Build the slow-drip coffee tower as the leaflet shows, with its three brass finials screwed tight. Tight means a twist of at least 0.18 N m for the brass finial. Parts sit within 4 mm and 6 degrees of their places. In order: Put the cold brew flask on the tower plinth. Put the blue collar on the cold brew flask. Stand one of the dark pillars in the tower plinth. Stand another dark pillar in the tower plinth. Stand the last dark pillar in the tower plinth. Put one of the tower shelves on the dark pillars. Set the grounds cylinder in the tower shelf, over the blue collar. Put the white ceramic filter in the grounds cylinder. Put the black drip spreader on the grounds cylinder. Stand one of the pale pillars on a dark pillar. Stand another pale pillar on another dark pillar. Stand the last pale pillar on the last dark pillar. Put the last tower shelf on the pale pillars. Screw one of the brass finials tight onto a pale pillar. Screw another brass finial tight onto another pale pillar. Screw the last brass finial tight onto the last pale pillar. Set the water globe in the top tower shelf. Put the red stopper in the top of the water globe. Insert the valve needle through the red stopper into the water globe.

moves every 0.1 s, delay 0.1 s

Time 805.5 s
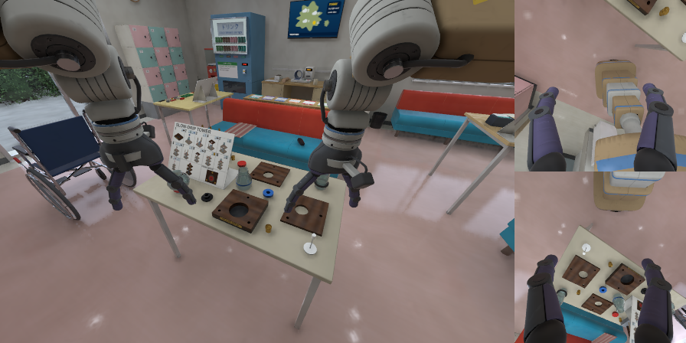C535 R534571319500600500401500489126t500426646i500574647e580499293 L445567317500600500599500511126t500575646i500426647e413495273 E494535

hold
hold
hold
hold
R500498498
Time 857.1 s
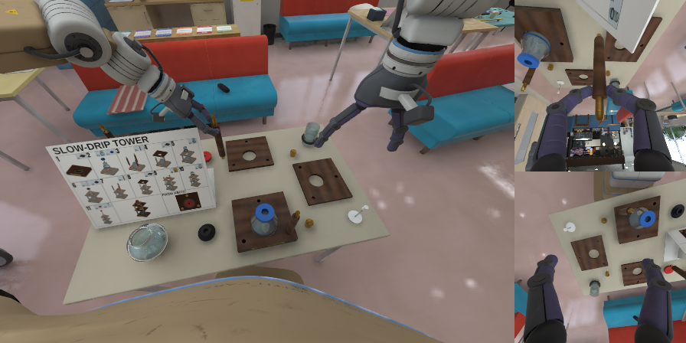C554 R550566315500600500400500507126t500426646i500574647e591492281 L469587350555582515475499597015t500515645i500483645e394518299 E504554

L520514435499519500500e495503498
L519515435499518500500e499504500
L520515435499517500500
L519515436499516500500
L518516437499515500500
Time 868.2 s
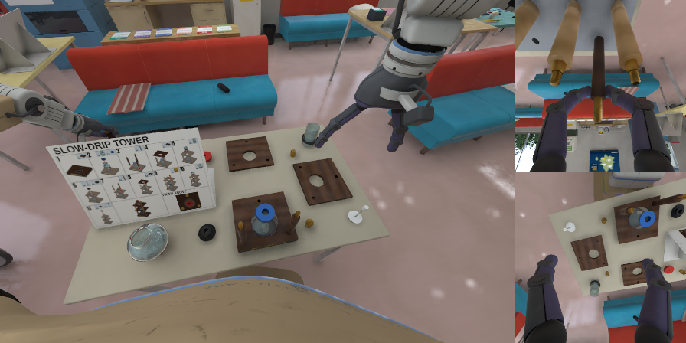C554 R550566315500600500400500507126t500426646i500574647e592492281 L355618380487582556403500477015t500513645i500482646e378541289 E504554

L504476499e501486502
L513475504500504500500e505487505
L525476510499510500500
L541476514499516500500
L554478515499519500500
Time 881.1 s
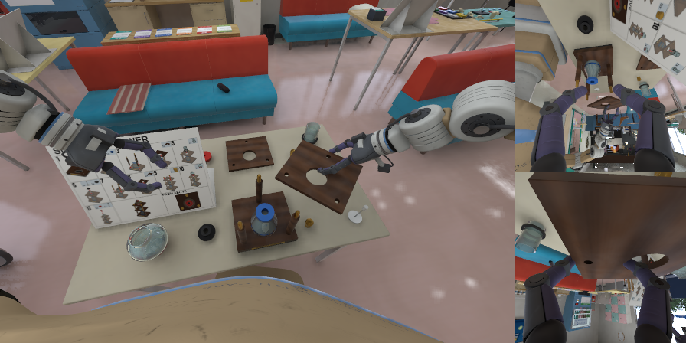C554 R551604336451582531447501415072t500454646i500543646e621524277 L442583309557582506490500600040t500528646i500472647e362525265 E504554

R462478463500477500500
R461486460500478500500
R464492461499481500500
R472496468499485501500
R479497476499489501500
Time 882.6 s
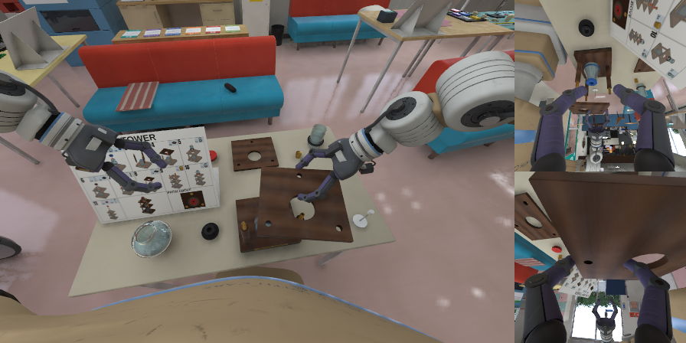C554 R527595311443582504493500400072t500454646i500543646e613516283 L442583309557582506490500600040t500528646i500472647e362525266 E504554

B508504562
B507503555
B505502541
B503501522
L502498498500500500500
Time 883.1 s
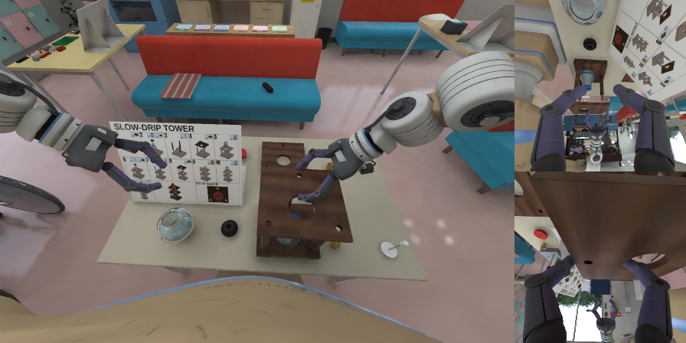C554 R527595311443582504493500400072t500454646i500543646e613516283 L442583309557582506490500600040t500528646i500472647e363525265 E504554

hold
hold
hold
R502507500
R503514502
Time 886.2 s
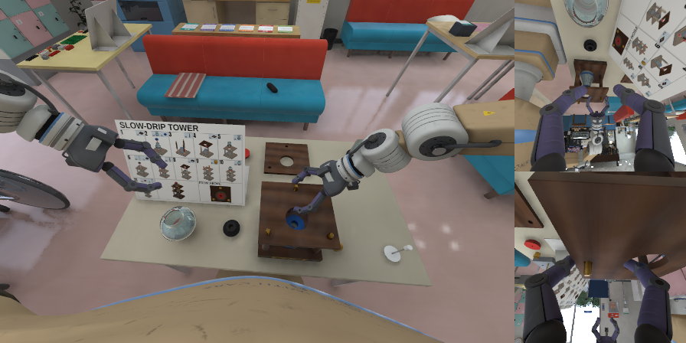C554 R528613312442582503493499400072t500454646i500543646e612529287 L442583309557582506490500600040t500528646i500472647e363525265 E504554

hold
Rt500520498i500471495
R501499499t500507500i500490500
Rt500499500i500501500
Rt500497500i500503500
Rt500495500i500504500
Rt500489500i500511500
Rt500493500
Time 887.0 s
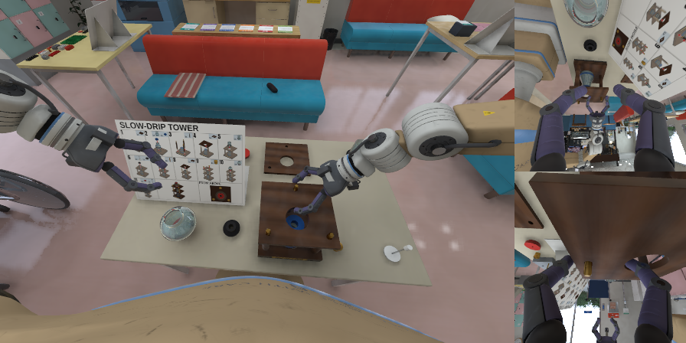C554 R528613312442582503493499400081t500450646i500547647e612529287 L442583309557582506490500600040t500528646i500472647e363525266 E504554

R501497499501500500500i500506500
R503491499
R505484499501501500500e502487496
R508480500500504500500e505485493
R512480502500508500500
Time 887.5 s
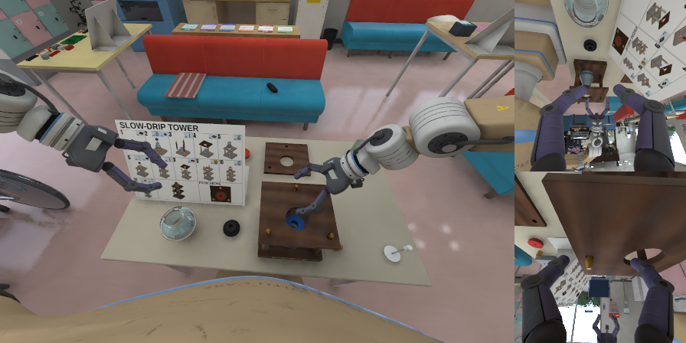C554 R529609312442582505492500400095t500444646i500555647e613527286 L442583309557582506490500600040t500528646i500472647e363525265 E504554

R519482509500512500500
R527485516500516500500
R535489525500520500500
R542494531500523500500
R545498535500524500500
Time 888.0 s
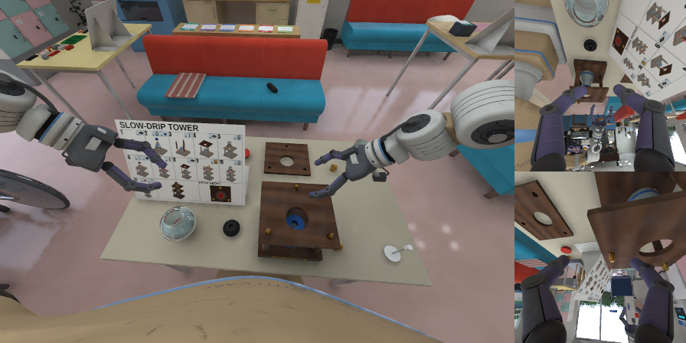C554 R542602321446582520465500406095t500444646i500555647e621522278 L442583309557582506490500600040t500528646i500472647e363525266 E504554

R548501538500525500500
R549504538500525499500e506502493
R548505538500525499500
R548506538501525499500
R549508538501525500500
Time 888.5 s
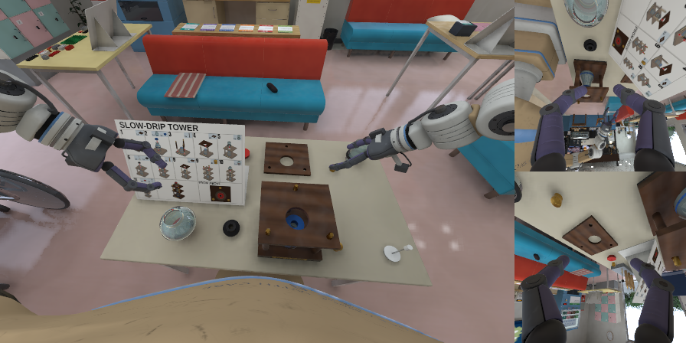C554 R567604342460582541428499430095t500444646i500555647e626524272 L442583309557582506490500600040t500528646i500472647e362525266 E504554

R548509538501525500500
R548511538500525499500
R547513538500526499500
R545514536501525499500
R541517533501524499500e483513520
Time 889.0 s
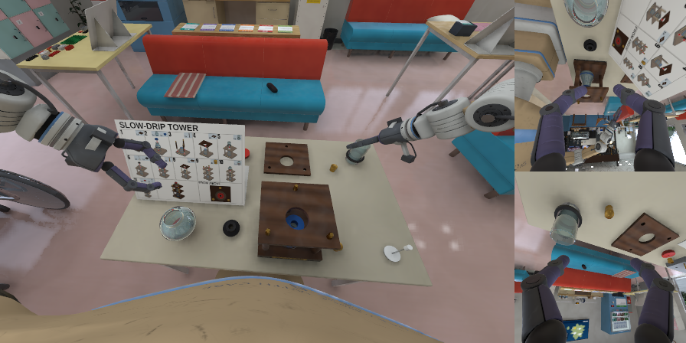C554 R593610362481582554405499468095t500444646i500555647e624529275 L442583309557582506490500600040t500528646i500472647e362525265 E504554

R535520530501522499500e478516522
R525522524501519499500e478519521
R514521516501515500500e480518518
R505517509501509500500
R501512505501504499500
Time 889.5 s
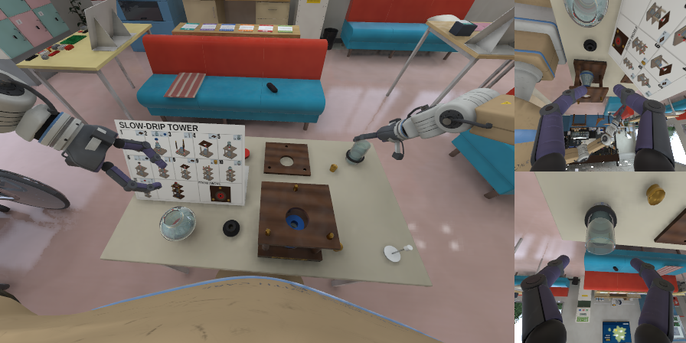C554 R607621375500582557400499501095t500444646i500555647e615537284 L442583309557582506490500600040t500528646i500472647e362525265 E504554

R499507502
hold
R499499499500500500500
hold
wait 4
R499498499
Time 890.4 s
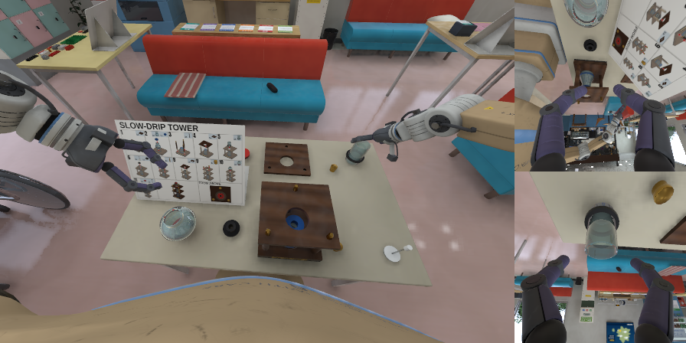C554 R607624376502582557400500503095t500444646i500555647e613540286 L442583309557582506490500600040t500528646i500472647e362525265 E504554

hold
hold
hold
R500510502t500506500i500495500
R500522505
R500526505i500495500
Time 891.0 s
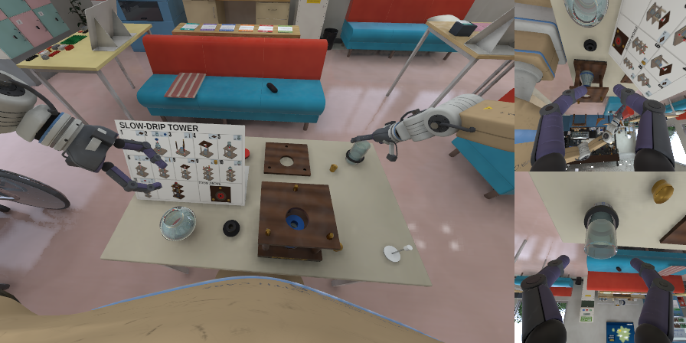C554 R607626377501582558400500503093t500445646i500555647e612541287 L442583309557582506490500600040t500528646i500472647e362525265 E504554

R500520505i500495500
R500511502
Rt500501500
Rt500499500i500497500
Rt500506500i500489500
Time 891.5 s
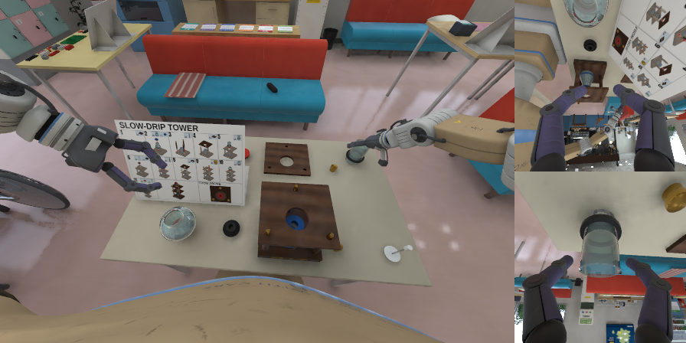C554 R607635379501582557400500503081t500450646i500548647e606549289 L442583309557582506490500600040t500528646i500472647e362525265 E504554

Rt500502500i500496500
Rt500504500i500497500
Rt500502500i500495500
Rt500503500i500495500
Rt500503500i500495500
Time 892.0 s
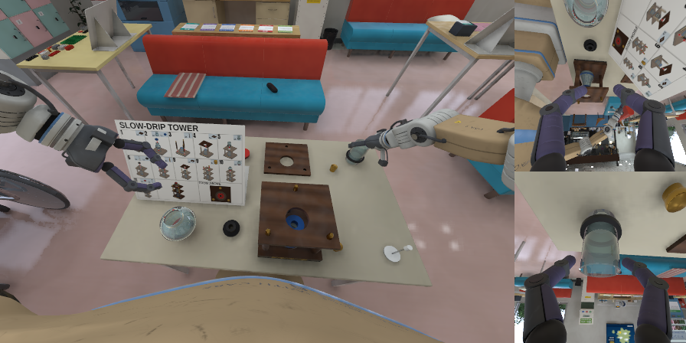C554 R607635379502582557400500503070t500454646i500541647e606549290 L442583309557582506490500600040t500528646i500472647e362525265 E504554

Rt500505500i500495500
Rt500505500i500495500
Rt500505500i500499500
Rt500505500i500501500
Rt500505500
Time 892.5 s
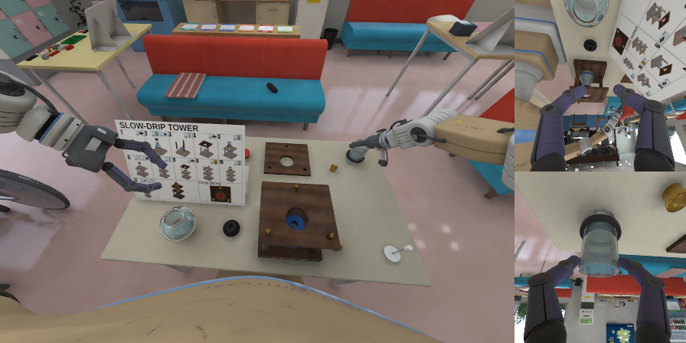C554 R607635379502582557400500503058t500461646i500535647e606549290 L442583309557582506490500600040t500528646i500472647e362525265 E504554

Rt500505500
Rt500507499i500486498
Rt500515496i500472493
Rt500523493i500463487
Ri500465488
Rt500525493i500465488
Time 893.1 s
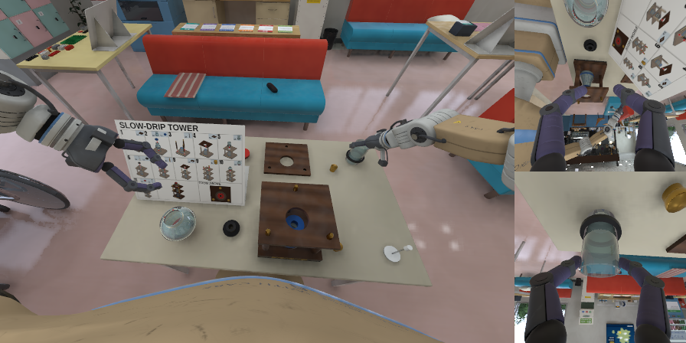C554 R607635379502582557400500503053t500464646i500534646e606549289 L442583309557582506490500600040t500528646i500472647e362525265 E504554

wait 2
R500491499
R500483498
R496476496500497500500
R490474492500495500500
R479473485500492500500
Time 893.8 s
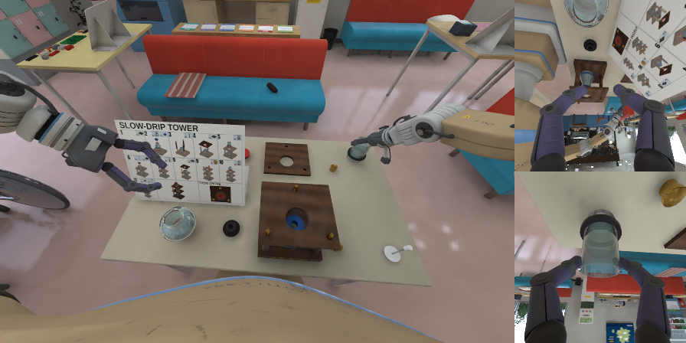C554 R606630379501582557400500501052t500465646i500534646e609545289 L442583309557582506490500600040t500528646i500472647e362525265 E504554

R468475478500489500500
R459479472500486500500e514480490
R455483469500485501500e511482491
R458486470499486501500
R463488474499488500500
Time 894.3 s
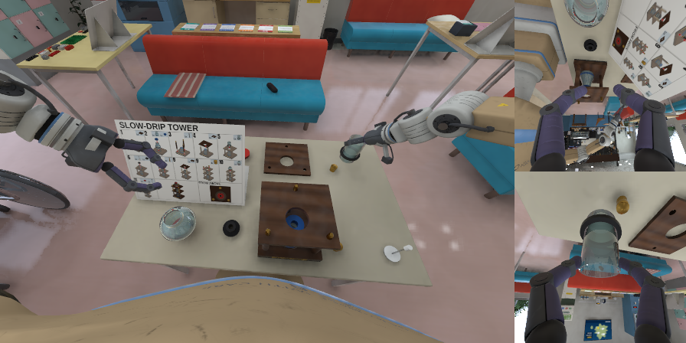C554 R590619368490581557402501482052t500465646i500534646e617534283 L442583309557582506490500600040t500528646i500472647e362525265 E504554

R474493482499490500500
R484495489500492501500
R492497494
hold
hold
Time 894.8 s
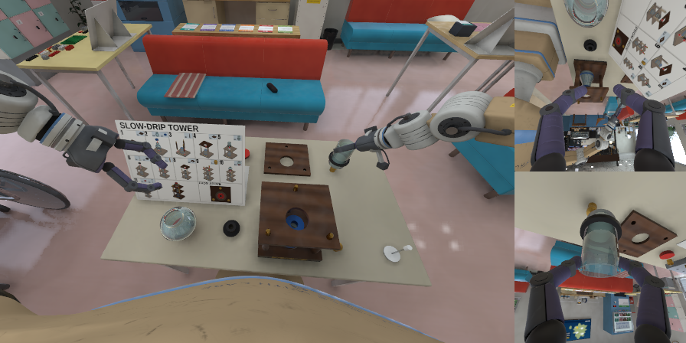C554 R577616360481582554406500467052t500465646i500534646e619532281 L442584309557582506490500600040t500528646i500472647e362525265 E504554

hold
B499502497
B497507487
B493513473
B490520458
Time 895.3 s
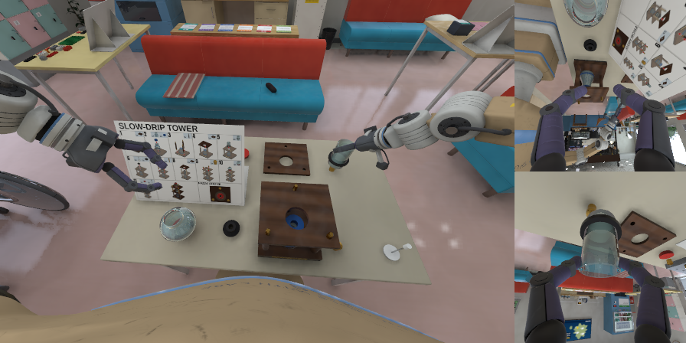C554 R577616360480582554406500467052t500465646i500534646e619532281 L442583309557582506490500600040t500528646i500472647e362525265 E504554

B487527445
B485533435
B484536429
B483538424
B483538423
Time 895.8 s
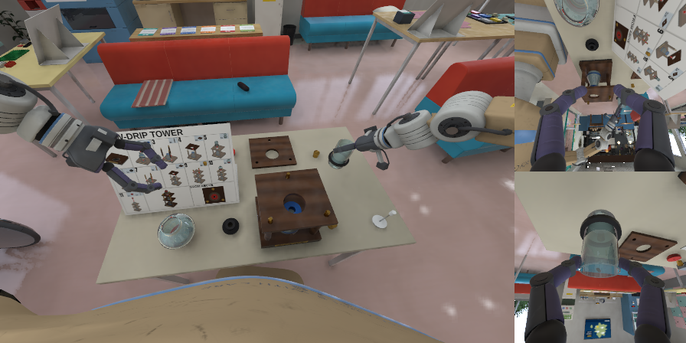C554 R577616360481582554406500467052t500465646i500534646e619532281 L442583309557582506490500600040t500528646i500472647e362525265 E504554

B483536427
B485533433
B487529443
B489522455
B492515470
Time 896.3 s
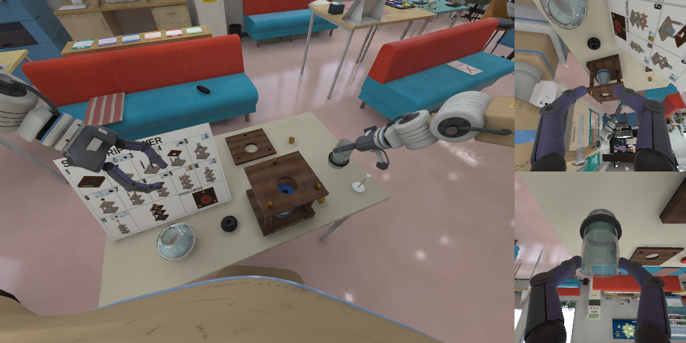C554 R577616360481582554406500467052t500465646i500534646e619532281 L442584309557582506490500600040t500528646i500472647e363525266 E504554

B496508484
hold
hold
hold
hold
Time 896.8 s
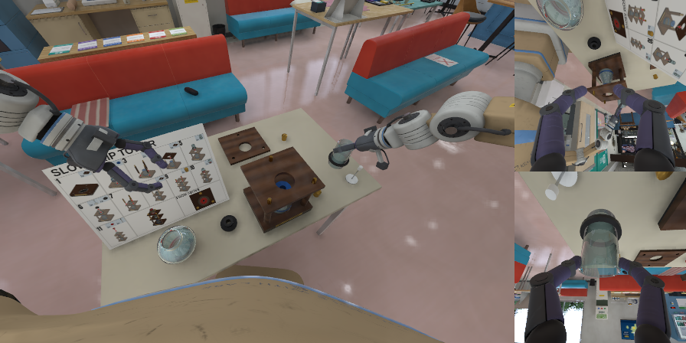C554 R577616360481582554406500467052t500465646i500534646e619532281 L442584309557582506490500600040t500528646i500472647e363525266 E504554

hold
hold
hold
R493489494500497500500
R485478489500494500500
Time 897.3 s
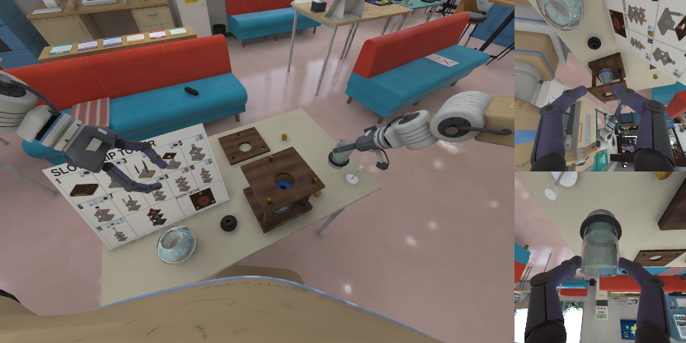C554 R577616360481582554406500467052t500465646i500534646e619532281 L442584309557582506490500600040t500528646i500472647e362525265 E504554

R476465484500490500500
R469459480500488500500
R465454477500486500500
R461451475500484500500e494472498
R459455473499484500500e491471499
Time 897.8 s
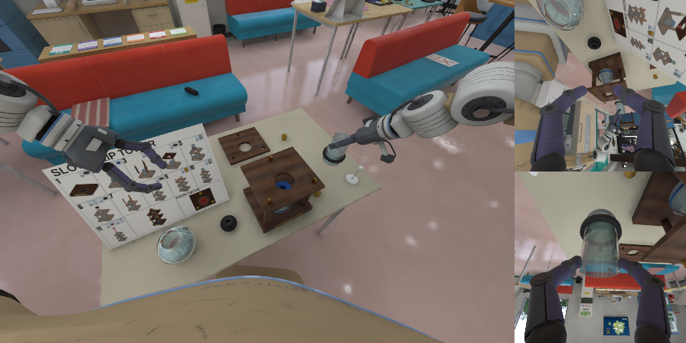C554 R564599352472581551413500451052t500465646i500534646e620523278 L442584309557582506490500600040t500528646i500472647e362525265 E504554

R455459470499483500500
R452469468499483500500
R448478466499482500500
R448489466499483500500
R449495466500484500500e476491515
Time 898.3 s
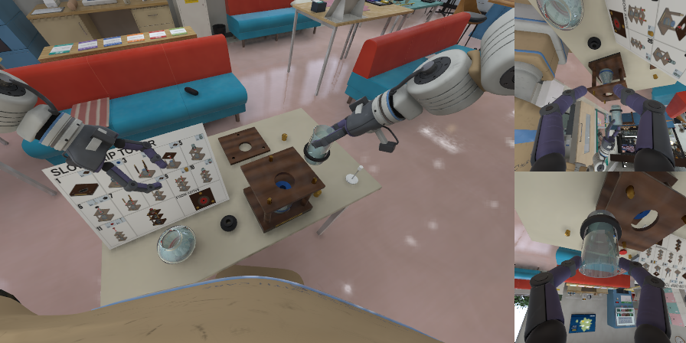C554 R540582337459582540431500428052t500465646i500534646e614511280 L442583309557582506490500600040t500528646i500472647e363525266 E504554

R458502471500487500500e478495514
R468507477500489500500e482501513
R482511486e490507510
R494511494500497501500e496508506
R500507497
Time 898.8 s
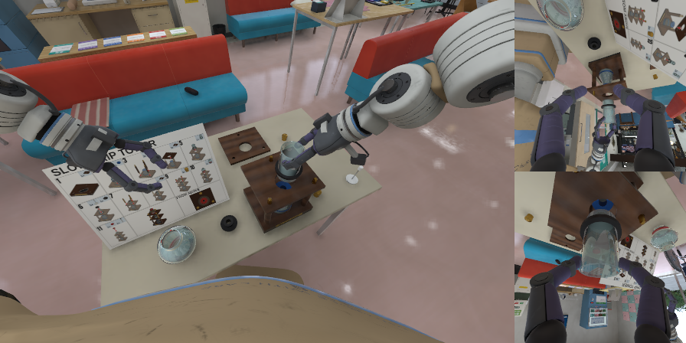C554 R521584324452582531447501415052t500465646i500534646e605510286 L442584309557582506490500600040t500528646i500472647e363525266 E504554

hold
hold
hold
hold
hold
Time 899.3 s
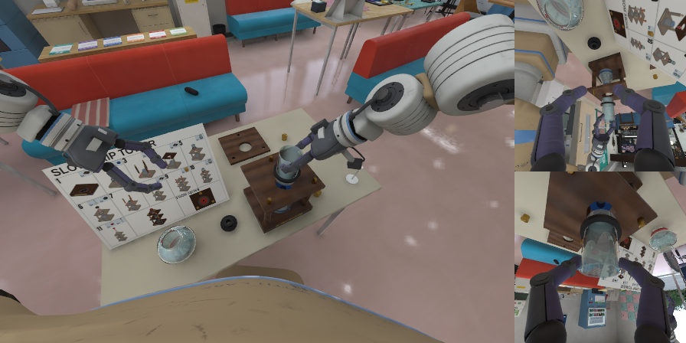C554 R520586324451582530448500415052t500465646i500534646e605511287 L442584309557582506490500600040t500528646i500472647e363525265 E504554

R503499499
hold
hold
hold
R500504499
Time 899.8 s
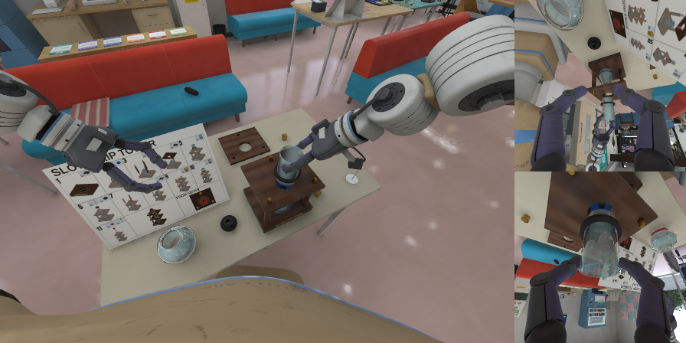C554 R521586324451582530448500415052t500465646i500534646e605511287 L442584309557582506490500600040t500528646i500472647e363525265 E504554

R499509500
R500512499
R501510499
R501509498
R501508499
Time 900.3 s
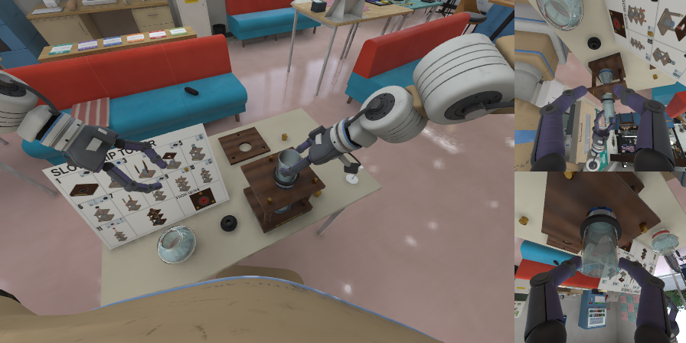C554 R521591324451582530448500415052t500465646i500534646e605514288 L442584309557582506490500600040t500528646i500472647e363525265 E504554

R501505499
hold
hold
hold
R501503498
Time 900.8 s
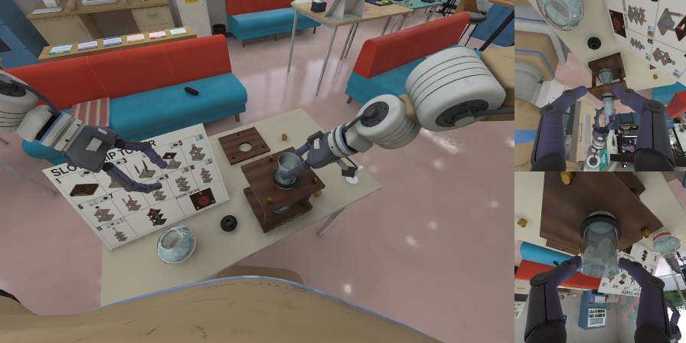C554 R520594324451582530448500415052t500465646i500534646e604516289 L442584309557582506490500600040t500528646i500472647e363525265 E504554

R501508499
R501510499
R501509499
R501505498
hold
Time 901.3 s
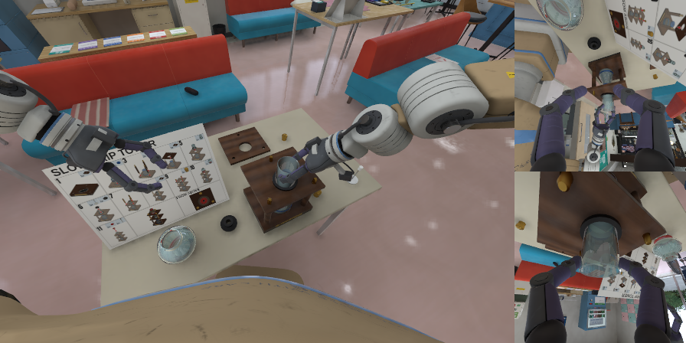C554 R520598324451582530448500415052t500465646i500534646e604519290 L442584309557582506490500600040t500528646i500472647e363525265 E504554

R501500498
hold
Rt500519496i500473493
Rt500506499i500490499
R501499499t500499500i500501500
Rt500497500i500503500
Rt500496500i500505500
Rt500488500i500513500
R501497498t500490500i500511500
R503491497t500494500i500507500
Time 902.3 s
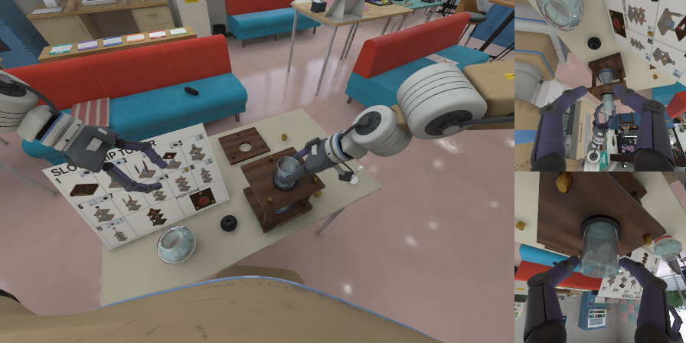C554 R521598324451582530448500415066t500458646i500540647e604519290 L442584309557582506490500600040t500528646i500472647e363525266 E504554

R505484496
R506480496
R507479497500501500500e505484492
R512480498
R520483501500502500500
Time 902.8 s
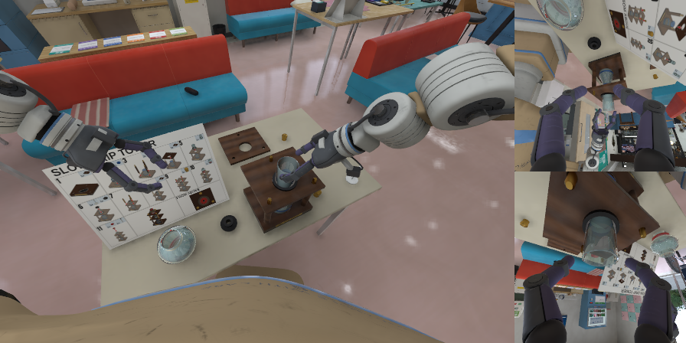C554 R523591323451582530447500415078t500452646i500547647e607515287 L442584309557582506490500600040t500528646i500472647e363525266 E504554

R533490508500504500500
R544500513500505500500
R554510518500505500500
R559517521500505500500
R561522522500505500500e524517479
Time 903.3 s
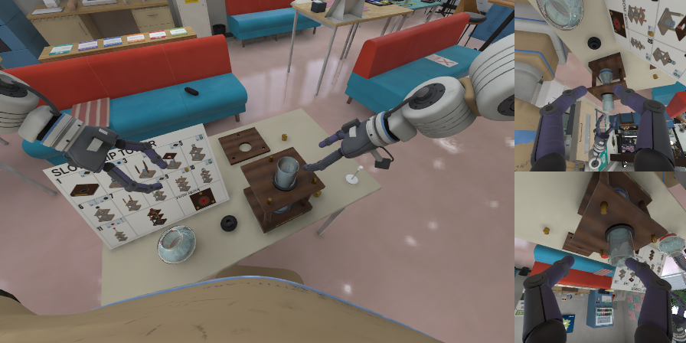C554 R540589328453582533442500419078t500452646i500547647e619516278 L442584309557582506490500600040t500528646i500472647e363525266 E504554

R561524521500505500500
R560525520500505500500
R559527520500505499500
R559529519500506499500
R557530519501506500500
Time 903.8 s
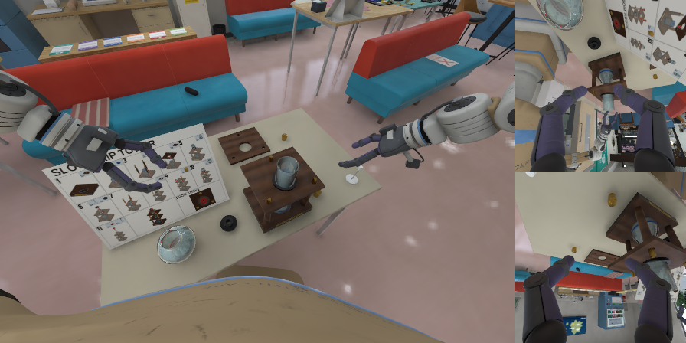C554 R571602340456582536435499424078t500452646i500547647e629525268 L442583309557582506490500600040t500528646i500472647e362525266 E504554

R555532518501505500500
R550534517501505499500
R540535515501505499500
R526533512501504499500
R512527509500503499500
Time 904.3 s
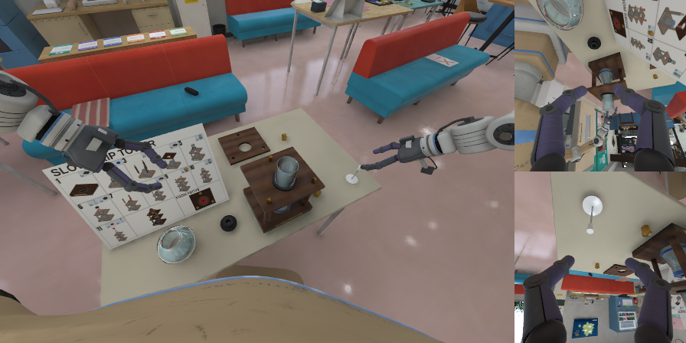C554 R598619349459582540429499429078t500452646i500547647e629535269 L442583309557582506490500600040t500528646i500472647e362525266 E504554

R502519506
R498508503501502500500
R498501500
hold
hold
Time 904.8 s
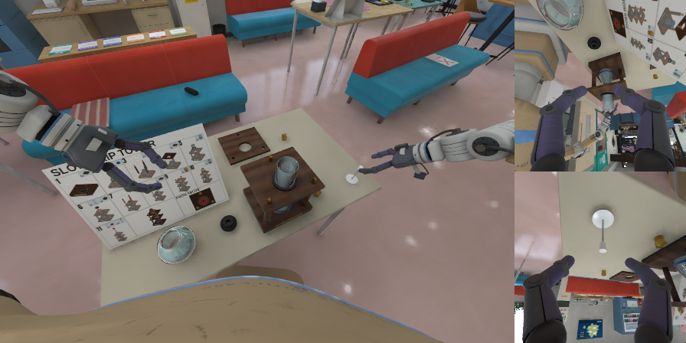C554 R601628352460582542427500432078t500452646i500547647e627541273 L442583309557582506490500600040t500528646i500472647e362525265 E504554

R500499499
hold
hold
R499499498
hold
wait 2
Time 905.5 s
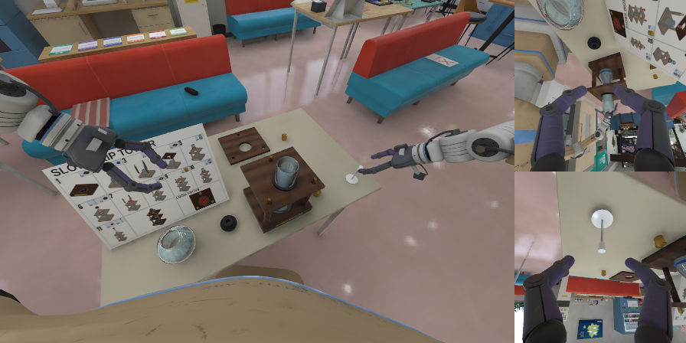C554 R601628352461582542427500432078t500452646i500547647e627541272 L442583309557582506490500600040t500528646i500472647e362525266 E504554

R497506501t500513500i500488500
R494514502500499500500
R494516502t500512500i500488500e490509511
R496513502t500511500i500488500
R498506501t500502500i500496500
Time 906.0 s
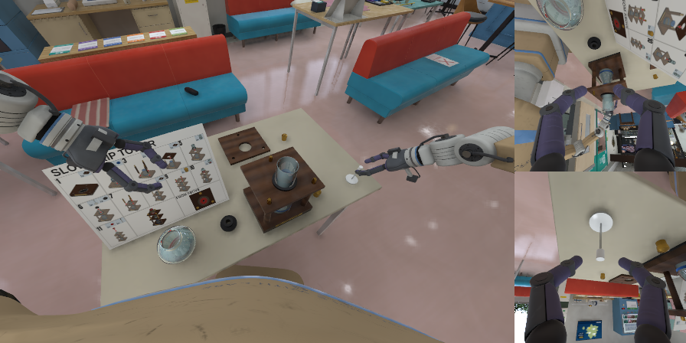C554 R599634353460582541428500431053t500465646i500535647e624544275 L442584309557582506490500600040t500528646i500472647e362525265 E504554

Rt500509498i500486497
Rt500502499i500497499
Rt500510498i500487497
Rt500501501i500501501
Rt500506499i500491498
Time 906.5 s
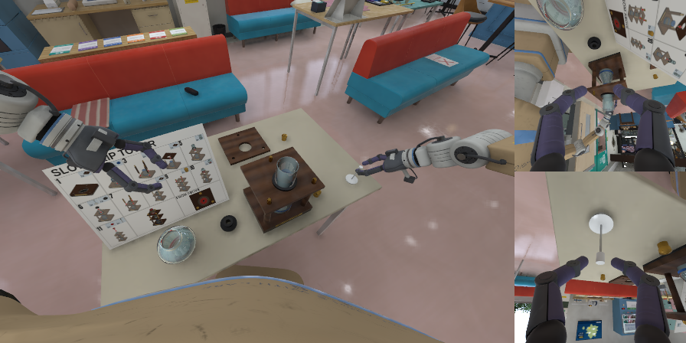C554 R599636353460582542427500431030t500476645i500522645e623545276 L442584309557582506490500600040t500528646i500472647e362525265 E504554

Rt500498502i500504502
R500497499t500498501
hold
hold
R499499499
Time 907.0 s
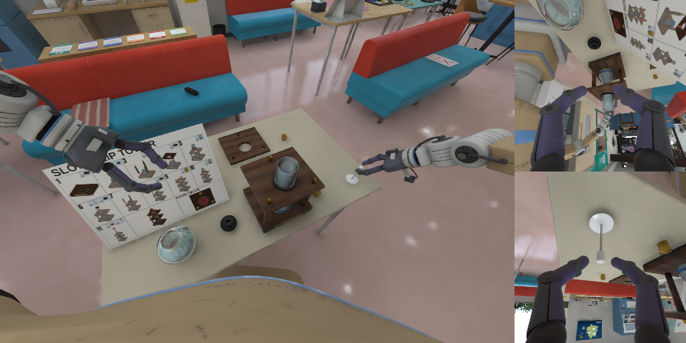C554 R599635353460582542427500431034t500474646i500525647e624545276 L442584309557582506490500600040t500528646i500472647e362525265 E504554

hold
Rt500505500i500495500
hold
Rt500505500i500495500
Rt500505500i500495500
Rt500505500i500495500
Rt500505500i500495500
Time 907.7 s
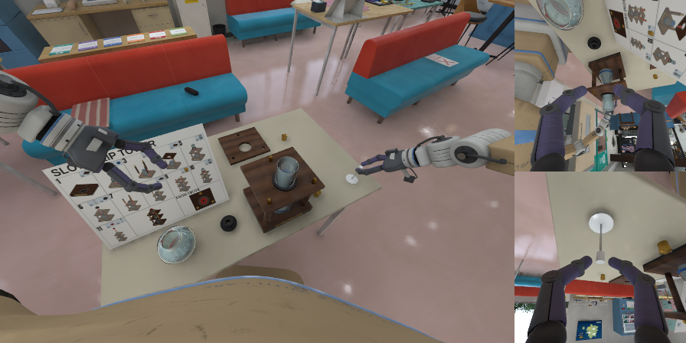C554 R599635353460582542427500431023t500480646i500520647e623545276 L442584309557582506490500600040t500528646i500472647e362525265 E504554

Rt500505500i500495500
Rt500505500i500495500
Rt500505500i500495500
Rt500504499i500494498
Rt500511495i500482492
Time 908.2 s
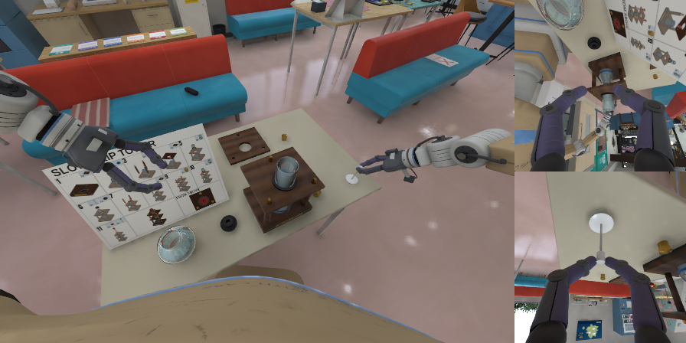C554 R599635353460582542427500431011t500487647i500514647e623545276 L442584309557582506490500600040t500528646i500472647e362525265 E504554

Rt500518490i500472484
Rt500520489i500469482
Rt500521489
Rt500520490
hold
Ri500469483
R500494499
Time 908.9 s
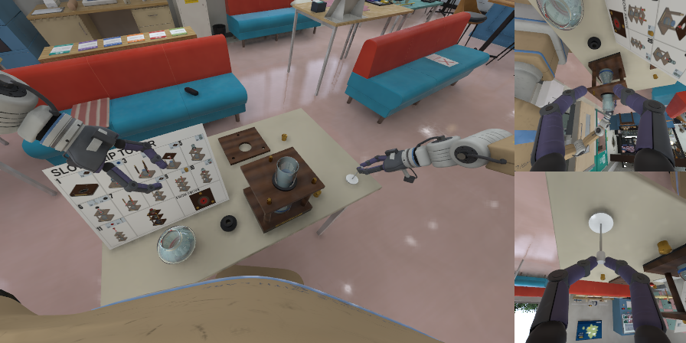C554 R599635353460582542427500431007t500489645i500512646e623545276 L442584309557582506490500600040t500528646i500472647e362525265 E504554

R500487499
R498477498500499500500
R494469497500498500500
R487461494500496500500
R479453491500494500500
